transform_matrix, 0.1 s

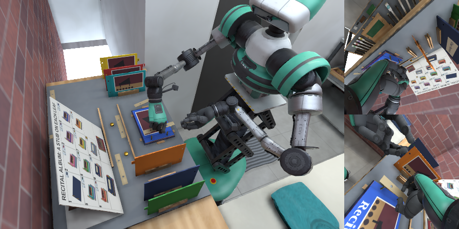R 507 32 84, 12 1 -99, -1 100 1, 9, tips 17 30 107, 18 62 109, 6 45 65, -10 42 58, -22 41 53. L 412 98 176, 97 -4 22, -21 16 96, 10, tips 15 -35 124, 24 -59 125, 6 -59 125, -10 -40 66, -21 -39 60. Base. Camera 749 591 868, -32 -59 -74, -92 37 11
right matrix: -0.992 -0.006 0.124 0.507 -0.004 1.000 0.015 0.032 -0.125 0.014 -0.992 0.084; gripper: 0.009; thumb: 0.017 0.030 0.107; index: 0.018 0.062 0.109; middle: 0.006 0.045 0.065; ring: -0.010 0.042 0.058; little: -0.022 0.041 0.053
left matrix: 0.078 -0.213 0.974 0.412 0.985 0.164 -0.043 0.098 -0.151 0.963 0.223 0.176; gripper: 0.010; thumb: 0.015 -0.035 0.124; index: 0.024 -0.059 0.125; middle: 0.006 -0.059 0.125; ring: -0.010 -0.040 0.066; little: -0.021 -0.039 0.060
base: 0.000 0.000 0.000

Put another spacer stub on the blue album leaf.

right matrix: -0.991 -0.015 0.132 0.501 -0.012 1.000 0.020 0.037 -0.132 0.018 -0.991 0.080; gripper: 0.000; thumb: 0.017 0.032 0.106; index: 0.019 0.056 0.106; ring: -0.011 0.042 0.058; little: -0.021 0.040 0.053
left matrix: 0.021 -0.423 0.906 0.386 0.999 0.047 -0.001 0.069 -0.042 0.905 0.423 0.185; index: 0.024 -0.060 0.125; little: -0.021 -0.039 0.059
